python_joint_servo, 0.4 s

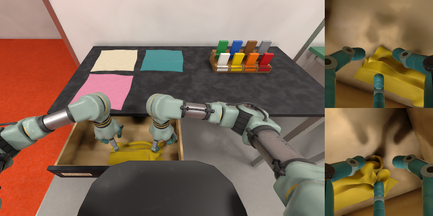R joints 64 13 -81 108 109 -123 -77, 398 5 729, 0 0 -100, -87 -50 0, 48, tips 0 -32 146, 28 16 146, -27 16 147. L joints 54 46 -67 121 109 -122 -100, 402 215 730, 0 0 -100, 87 -50 0, 48, tips 0 32 146, 28 -16 146, -28 -16 146. Torso joints 265. Base. Head 0 49. Camera 104 1 1297, 66 0 -75, 0 -100 0
right.servo_j([1.110, 0.235, -1.413, 1.877, 1.896, -2.154, -1.345])
right.gripper.move(0.048)
right.move_thumb(0.000, -0.032, 0.146)
right.move_index(0.028, 0.016, 0.146)
right.move_middle(-0.027, 0.016, 0.147)
left.servo_j([0.946, 0.803, -1.171, 2.107, 1.895, -2.124, -1.748])
left.gripper.move(0.048)
left.move_thumb(0.000, 0.032, 0.146)
left.move_index(0.028, -0.016, 0.146)
left.move_middle(-0.028, -0.016, 0.146)
torso.move(0.265)
base.move(0.000, 0.000, 0.000)
head.move(0.001, 0.849)

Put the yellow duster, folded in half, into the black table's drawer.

right.servo_j([1.221, 0.249, -1.408, 1.927, 2.034, -2.177, -1.280])
left.servo_j([1.051, 0.851, -1.182, 2.145, 2.024, -2.155, -1.714])
